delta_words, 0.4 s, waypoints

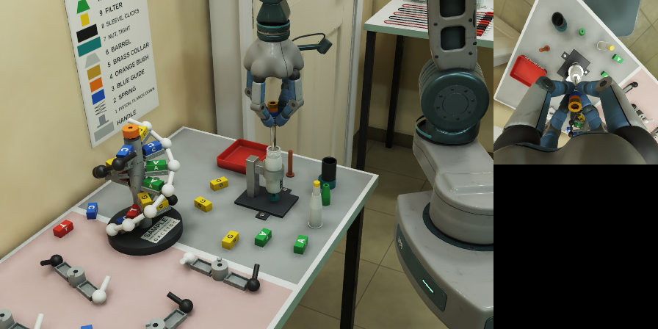R 37 518 1036, 0 100 0, -59 0 -81, 12, tips 0 -16 157, 15 0 157, 0 15 157, -15 0 158. Base. Camera 727, -2 52 86, 100 3 0

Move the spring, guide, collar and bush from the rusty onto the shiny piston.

R down 9 close 12t500506497i489500494m500489494r513500493 B500500500
